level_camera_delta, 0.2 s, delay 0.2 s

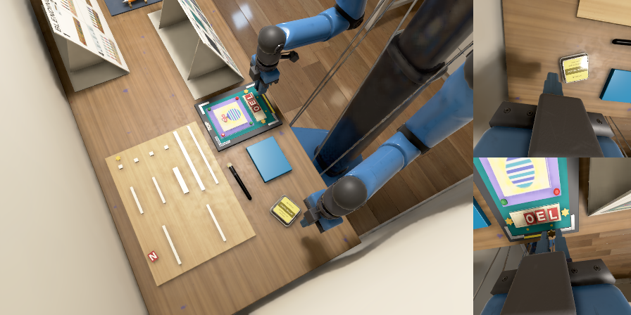R 141 957 653, 0 100 -1, -46 1 89, 15. L 257 945 207, -19 98 -8, -42 0 91, 0. Base. Camera 1022, 6 92 39, 100 -6 0

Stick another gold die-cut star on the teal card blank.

R500507501500500500495 L500500500500500500501 B500500500
